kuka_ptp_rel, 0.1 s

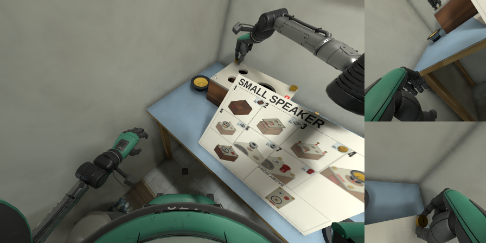R joints 88 29 -83 43 75 -51 12, 736 -277 151, 0 -1 -100, 100 8 0, 11, tips 15 27 125, 15 62 126, 6 44 69, -10 41 62, -22 41 56. L joints -32 33 -7 128 14 -22 7, 369 166 -6, 39 -15 -91, -84 35 -41, 46, tips 15 -17 124, 21 -77 125, 4 -77 125, -13 -77 121, -27 -79 109. Torso joints 263. Base. Head 0 50. Camera 122 -11 527, 56 1 -83, 0 -100 -1

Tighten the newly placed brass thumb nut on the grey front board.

R: PTP_REL {A1 -0.01, A2 0.01, A3 0.02, A4 -0.03, A5 0.03, A6 0.01, A7 -0.06}
R: GRIP(17.0)
R: SET_thumb({thumb_x -0.5, thumb_y -1.4, thumb_z 0.0})
R: SET_index({index_x -0.6, index_y 1.6, index_z 0.0})
L: PTP_REL {A1 0.02, A2 -0.05, A3 -0.02, A4 0.02, A5 -0.04, A6 -0.05, A7 -0.02}
L: GRIP(45.8)
